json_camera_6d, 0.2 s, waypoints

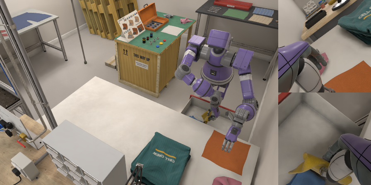R 546 179 1656, -41 46 79, 72 69 -2, 1, tips 16 44 121, 21 59 124, 4 60 124, -13 58 122. L 545 335 1330, -8 83 55, 55 -42 72, 57, tips 15 -11 125, 21 -83 125, 4 -83 125, -13 -83 122. Base. Camera 2067, -2 -75 -67
{"right": {"position": [0.546, 0.179, 1.656], "rotation": [0.555, -0.560, 0.615, 0.721, 0.692, -0.021], "gripper": 0.001, "thumb": [0.016, 0.044, 0.121], "index": [0.021, 0.059, 0.124], "middle": [0.004, 0.060, 0.124], "ring": [-0.013, 0.058, 0.122]}, "left": {"position": [0.545, 0.335, 1.330], "rotation": [-0.830, -0.359, 0.428, 0.553, -0.423, 0.718], "gripper": 0.057, "thumb": [0.015, -0.011, 0.125], "index": [0.021, -0.083, 0.125], "middle": [0.004, -0.083, 0.125], "ring": [-0.013, -0.083, 0.122]}, "base": [0.000, 0.000, 0.000]}

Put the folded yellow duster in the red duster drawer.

{"right": {"position": [0.553, 0.199, 1.668], "rotation": [0.556, -0.562, 0.613, 0.695, 0.718, 0.029], "gripper": 0.000, "thumb": [0.017, 0.051, 0.118], "index": [0.021, 0.054, 0.123], "middle": [0.004, 0.059, 0.124], "ring": [-0.013, 0.057, 0.122]}, "left": {"position": [0.545, 0.335, 1.330], "rotation": [-0.829, -0.360, 0.427, 0.553, -0.423, 0.718], "gripper": 0.057, "thumb": [0.015, -0.011, 0.125], "index": [0.021, -0.082, 0.125], "middle": [0.004, -0.083, 0.125], "ring": [-0.013, -0.083, 0.122]}, "base": [0.000, 0.000, 0.000]}
